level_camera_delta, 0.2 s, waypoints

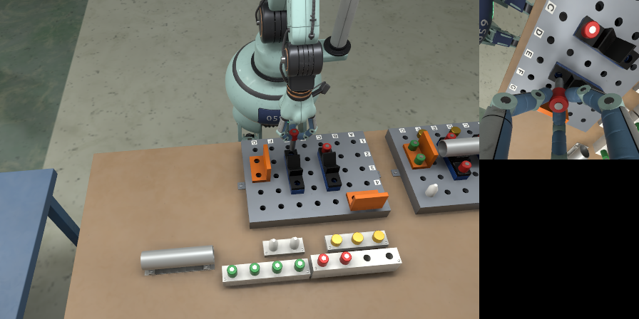R 122 797 662, 0 100 -1, 10 -1 -99, 18, tips 0 -18 145, 15 8 144, -14 8 144. Base. Camera 961, -2 81 59, 100 3 0

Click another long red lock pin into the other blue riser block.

R500511500500500501486t500519490i477485483m523487485 B500500500
